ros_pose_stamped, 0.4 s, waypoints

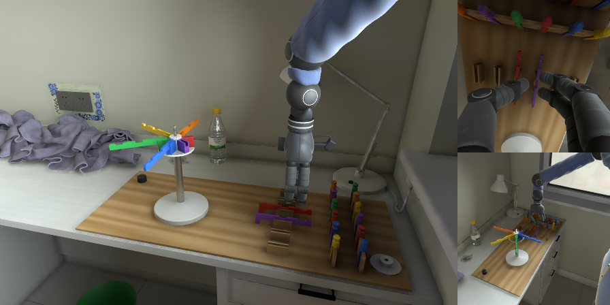R 684 -592 112, 0 0 -100, -100 -8 0, 16, tips 0 -20 176, 15 18 178, -15 18 178. Base. Camera -56 -615 558, 88 24 -41, 25 -97 -1
pose: {position: {x: 0.6836, y: -0.5923, z: 0.1116}, orientation: {x: 0.734, y: -0.679, z: -0.001, w: 0.002}}
gripper: {position: 0.0158}
thumb: {thumb_x: 0.0000, thumb_y: -0.0199, thumb_z: 0.1761}
index: {index_x: 0.0152, index_y: 0.0185, index_z: 0.1776}
middle: {middle_x: -0.0152, middle_y: 0.0183, middle_z: 0.1778}
base: {forward: 0.0000, left: 0.0000, turn_left: 0.000}

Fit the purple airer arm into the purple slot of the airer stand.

pose: {position: {x: 0.6722, y: -0.6175, z: 0.0675}, orientation: {x: 0.705, y: -0.709, z: 0.001, w: -0.001}}
gripper: {position: 0.0161}
thumb: {thumb_x: 0.0000, thumb_y: -0.0197, thumb_z: 0.1762}
index: {index_x: 0.0152, index_y: 0.0188, index_z: 0.1777}
middle: {middle_x: -0.0152, middle_y: 0.0186, middle_z: 0.1779}
